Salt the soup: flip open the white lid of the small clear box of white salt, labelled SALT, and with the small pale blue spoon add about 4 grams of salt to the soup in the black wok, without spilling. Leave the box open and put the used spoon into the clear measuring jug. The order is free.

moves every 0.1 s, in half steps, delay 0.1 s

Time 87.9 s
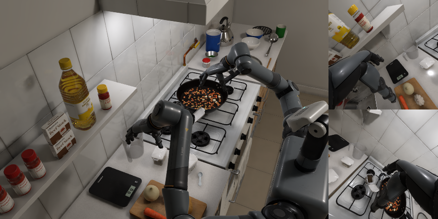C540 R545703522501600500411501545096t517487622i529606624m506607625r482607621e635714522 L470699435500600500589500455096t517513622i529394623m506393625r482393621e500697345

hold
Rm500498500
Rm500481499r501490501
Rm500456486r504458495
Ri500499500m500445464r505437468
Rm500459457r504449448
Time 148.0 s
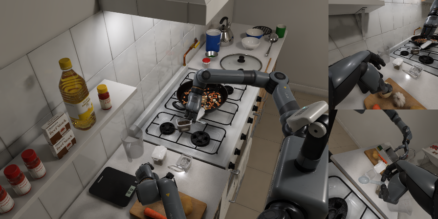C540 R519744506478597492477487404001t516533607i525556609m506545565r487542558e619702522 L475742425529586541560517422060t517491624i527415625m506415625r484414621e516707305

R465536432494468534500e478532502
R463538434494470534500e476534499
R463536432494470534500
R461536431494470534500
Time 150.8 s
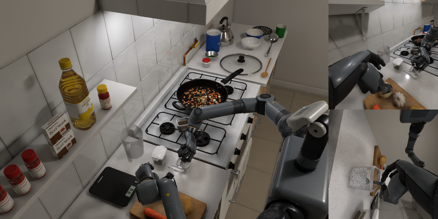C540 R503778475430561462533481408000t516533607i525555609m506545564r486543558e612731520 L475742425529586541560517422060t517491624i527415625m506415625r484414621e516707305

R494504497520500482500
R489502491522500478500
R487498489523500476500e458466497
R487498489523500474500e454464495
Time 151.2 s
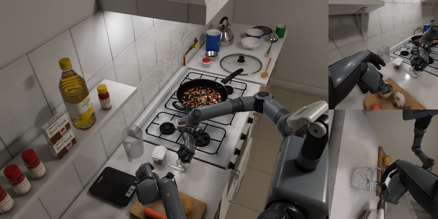C540 R502780475439574472531490406000t516533607i525555609m506545564r486543558e605725520 L475742425529586541560517422060t517491624i527415625m506415625r484414621e516706305

R489498491521500472500e449472490
R489498491519500472500e447478486
R487496493519500472500e449476484
R489494495517502470500
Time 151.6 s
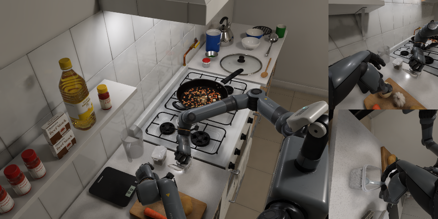C540 R500780473454587483530497405000t516533607i525555609m506545564r486543558e597721518 L475742425529586541560517422060t517491624i527415625m506415625r484414621e516707305

R489492495513504469500
R486488496511508471500
R488486501511510471500
R487482507507516475500
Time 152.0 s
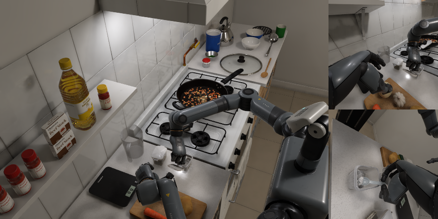C540 R498779473475597494527501404000t515533607i525555609m506545564r486543558e586717514 L475742425529586541560517422060t517491624i527415625m506415625r484414621e516707305

R487482511504522480500
R489480513502528484500
R490478517502530484500
R490478519502530486500e496480500
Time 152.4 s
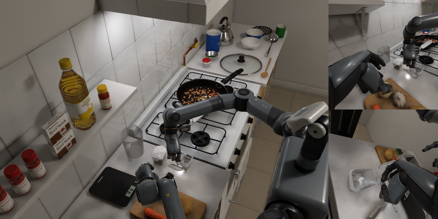C540 R496775475491600501512502401000t515533607i525555609m506545564r486543558e580714510 L475742425529586541560517422060t517491624i527415625m506415625r484414621e516707305

R488480517501530488500
R491482513501526488500
R493486509501518492500
R497494506500510496500
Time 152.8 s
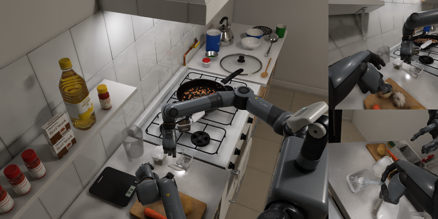C540 R494771479502600503490503401000t515533607i525555609m506545564r486543558e579711510 L475742425529586541560517422060t517491624i527415625m506415625r484414621e516707305

R500498504
hold
hold
hold
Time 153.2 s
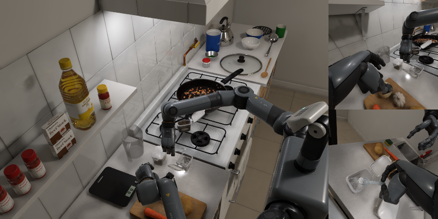C540 R494770480504600503486503401000t515533607i525555609m506545564r486543558e579711510 L475742425529586541560517422060t517491624i527415625m506415625r484414621e516707305

hold
R500500498
hold
R500500498
hold
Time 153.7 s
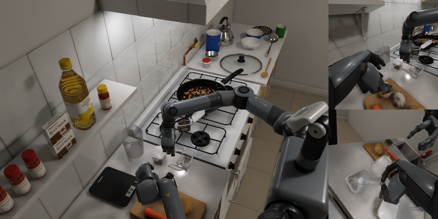C540 R494770480504600503486503401000t515533607i525555609m506545564r486543558e579711510 L475742425529586541560517422060t517491624i527415625m506415625r484414621e516707305

hold
hold
R504496496497494510500
R511492491492490521500
